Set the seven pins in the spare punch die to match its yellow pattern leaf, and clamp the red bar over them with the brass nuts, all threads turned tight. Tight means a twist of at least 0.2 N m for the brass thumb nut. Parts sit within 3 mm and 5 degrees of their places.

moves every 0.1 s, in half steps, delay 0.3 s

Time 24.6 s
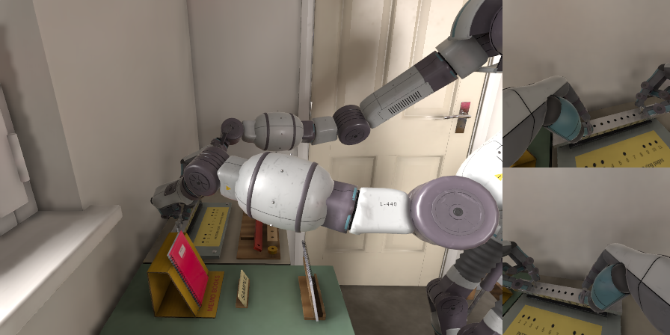C520 R450601474497578437400500505000t523544653i524571654m509556578e590560524 L449601432503586551600500495000t521454653i524427655m509444579e581563362

R499510498 L500508500
L500504500
R500498500 L500500500
hold
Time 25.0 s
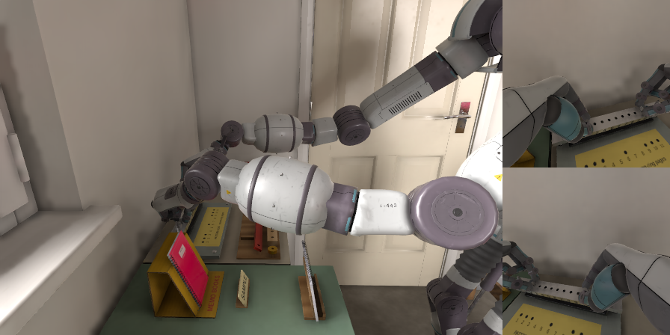C520 R450603474497578437400500505000t523544653i524571654m509556578e590560523 L449603432503586551600500495000t521454653i524427655m509444579e581563362

hold
hold
hold
hold
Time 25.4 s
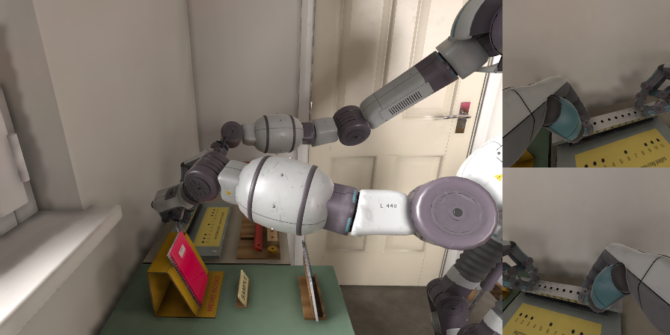C520 R450603474497578437400500505000t523544653i524571654m509556578e590560523 L449603432503586551600500495000t521454653i524427655m509444579e581563362

Rt500508498i501492498 Lt501492498i501509498
Rt500502500i500498500 Lt500498499i500502499
Rt500499500i500501500 Lt500501500i500499500
hold
Rt500499499i500501499 Li500499500
Lt500501500i500499500
Rt500497500i499503500 Lt500504500i499496500
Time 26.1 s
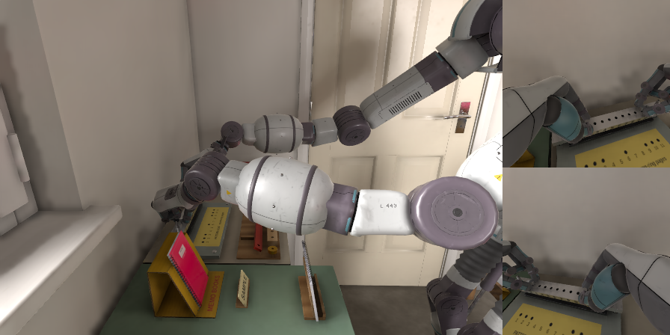C520 R450603474497578437400500505001t523542653i524572655m509556578e590560523 L449603432503586551600500495000t521455653i524426655m509444579e581563362

Lt500505500
Rm500500502 Lm500500502
Ri500502500m500499506 Lt500503500i500500499m500501506
R501496502t499498500i499503500m500499505 L500494500t500502500m500504507
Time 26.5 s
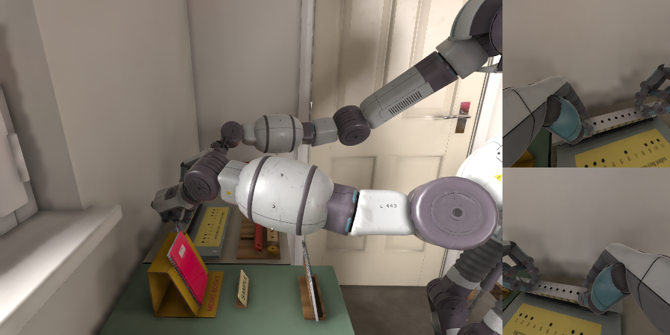C520 R450603474497578437400500505004t522541653i524574654m509556578e590560523 L449603432503586551600500495003t521457653i523423655m509444579e581563362

R500478506t499496500i499506500m500500506 L499478496t501505500i500497500m500500506
R509460510t499496500m500500503 L508460492m500500503
R538448511m500497506 L536448488m500500503
R572454508m500498506 L567452487m500500503
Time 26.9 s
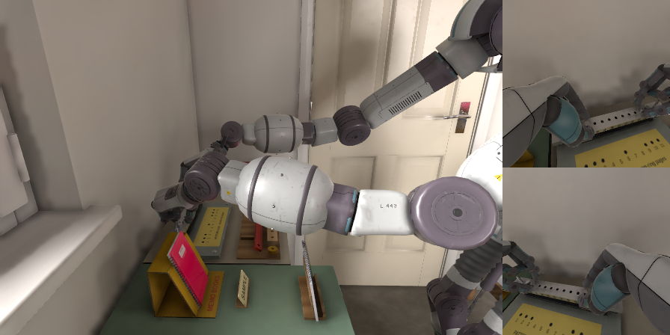C520 R450603474497578437400500505007t522538653i523577655m509555583e591560524 L449603432503586551600500495006t521461653i523422654m509447585e581563362

R593466500m499500506 L589464493
R599480491m499500503 L598478501m499500503
R599500482m500501502 L600500509m499500503
R599512476499498498500 L599514515
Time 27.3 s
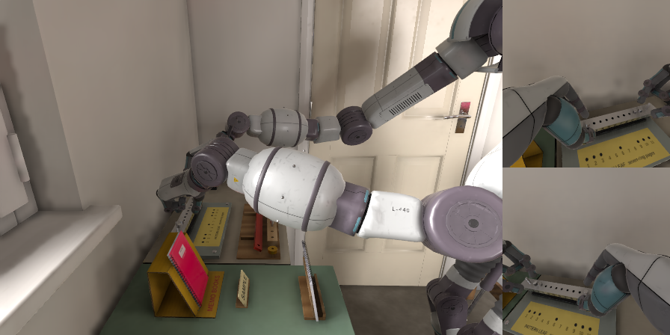C520 R460593476497578438400500505012t522535653i523582655m509553590e602565535 L458593429502586551600500495012t522465653i523418655m509446588e588569353

R599518474m500501501 L598518520m500499502
R599520476 L600520517499500498500
R600522478500498500500 L601522515e567532472
R598524481 L601526513m500500501
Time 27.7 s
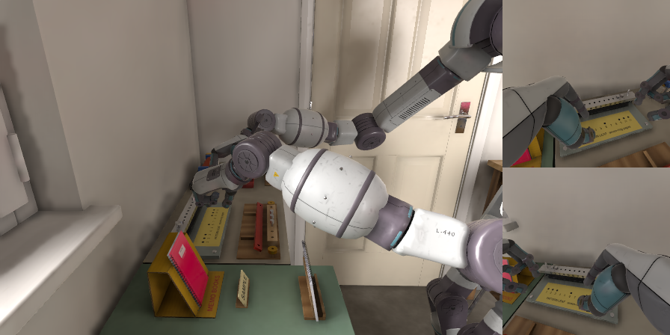C520 R481593472496578438400500505012t521535653i523582655m509554593e619573542 L480592432502586551600501496012t522465653i523418655m508446591e603578346

R595526483499498498500e576516530 L597528508
R590528489 L590530505
R569522494 L568522501
R545516497 L545514499
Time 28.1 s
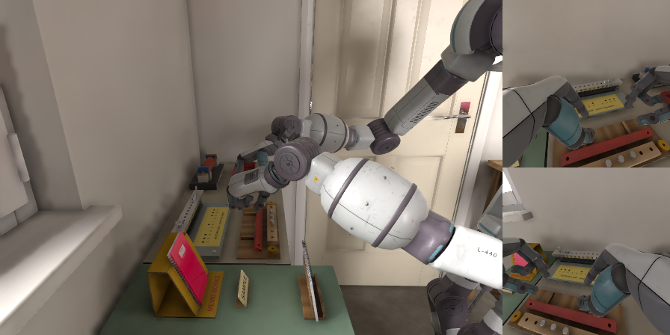C520 R502598467496579438400499505013t521535653i523582655m508554593e636578548 L501597434501586550600501496013t522465653i523418655m508445593e619586341

R520508499 L520510499
R504504499
hold
hold
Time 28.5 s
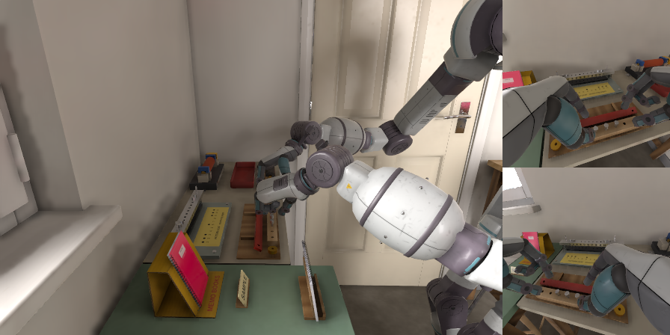C520 R516602466497579438400500505013t521535653i523582655m508554593e645580551 L515601435502586551600500496013t522465653i523418655m508446593e627589338

hold
hold
R502498499 L500498500
L500498500
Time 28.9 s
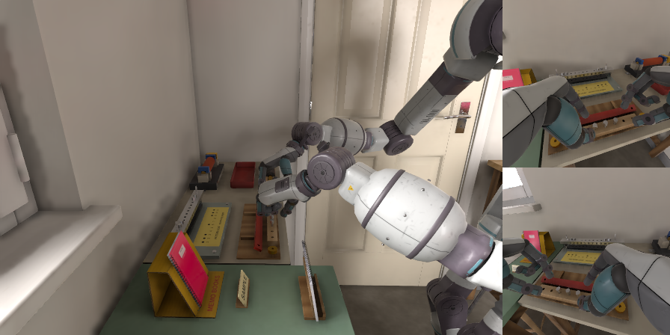C520 R516602466497579438400500504013t521535653i523582655m508554593e645580551 L515602435502586550600500496013t522465653i523418655m508446593e627588338

hold
hold
R494512491 L494514510
R487526481t500501500i500499500 L489528520t500498500i500502500
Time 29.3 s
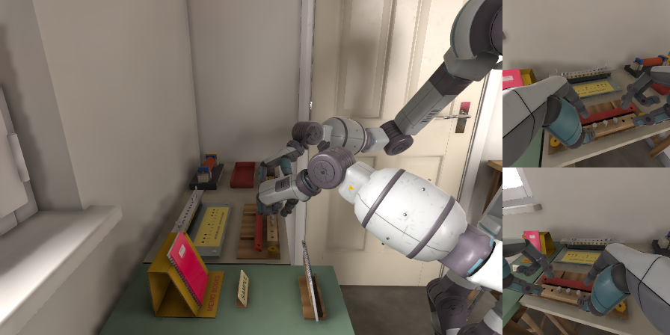C520 R516602466497579438400500504013t521535653i523582655m508554593e645580551 L515601435502586550600500496013t522465653i523418655m508446593e627588338

R486534477t500504500i501496500 L489536521t500499500
R488532478t500503499i500497499m500500499 L492534519t500495499i500505499m500500499
R495530481t500501500i500499500m500500499 L496532518t500499500i500502500m500501500
R500526484t500502500i500498500m500499500 L500526515t499496500i500504500m500500501
